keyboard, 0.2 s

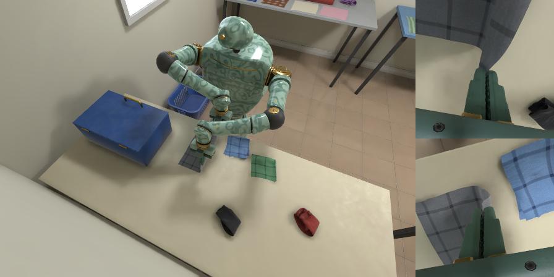R 82 841 651, 4 100 -3, 91 -5 -42, 2. L -19 854 436, -6 97 -23, 91 -4 -41, 2. Base. Camera 960, 1 83 56, 100 -1 0

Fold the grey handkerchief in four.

R> a12 f5 w5 k1 l3 x2 L> a10 f5 w4 k1 l2 x2
